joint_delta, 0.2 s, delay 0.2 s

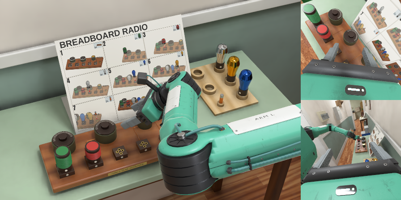R joints 27 37 7 119 -60 79 -29, 481 -224 461, 9 99 -7, 99 -10 -9, 110. L joints 71 70 -94 111 -153 68 94, 609 477 145, 59 39 -70, 55 -84 -1, 69. Torso joints 726. Camera -190 1024 1082, 59 -45 -67, -60 -80 1

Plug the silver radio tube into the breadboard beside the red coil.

R499500500500500500500500 L508408501539504581522500
